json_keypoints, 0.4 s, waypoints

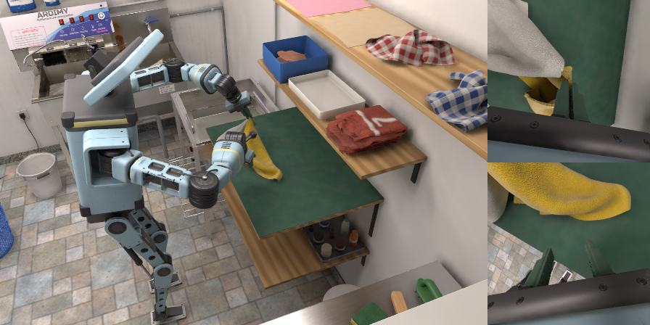R 504 -126 995, 25 38 -89, 66 -74 -13, 50. L 599 94 1076, 47 -1 -88, 83 -32 45, 3. Base. Camera 154 -1411 2092, 20 75 -64, 95 -30 -5
{"right": {"points": [473.7, -171.1, 1101.8, 481.4, -100.1, 999.3, 527.1, -152.1, 990.4]}, "left": {"points": [542.5, 95.8, 1181.5, 608.7, 90.5, 1080.9, 589.9, 97.8, 1070.7]}, "base": [0.0, 0.0, 0.000]}

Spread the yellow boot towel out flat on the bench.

{"right": {"points": [447.9, -189.2, 1079.3, 470.0, -100.2, 994.5, 520.4, -147.8, 986.3]}, "left": {"points": [542.5, 96.1, 1181.6, 607.8, 91.2, 1080.5, 591.1, 97.6, 1071.5]}, "base": [0.0, 0.1, 0.000]}
